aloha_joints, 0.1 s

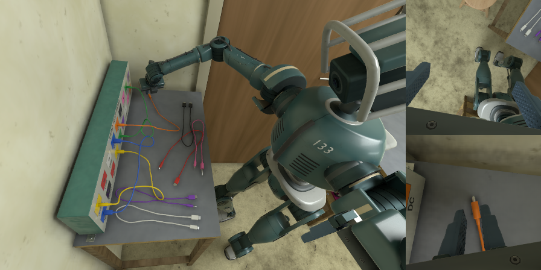R joints 85 76 -103 80 62 -72 96, 438 -630 48, 5 -48 -87, -99 -11 0, 20. L joints 158 52 -118 98 -47 112 -135, 340 279 445, 0 0 -100, 0 -100 0, 110. Torso joints 414. Base. Camera 560 215 740, -33 -56 -76, -93 34 15
[2.756, 0.902, -2.058, 1.711, -0.816, 1.960, -2.358, 1.00, 1.476, 1.330, -1.805, 1.388, 1.075, -1.261, 1.681, 0.18, 0.414, 0.000, 0.000, 0.000]

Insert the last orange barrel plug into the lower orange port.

[2.756, 0.902, -2.058, 1.712, -0.815, 1.960, -2.357, 1.00, 1.469, 1.327, -1.805, 1.381, 1.076, -1.255, 1.685, 0.19, 0.413, 0.000, 0.000, 0.000]
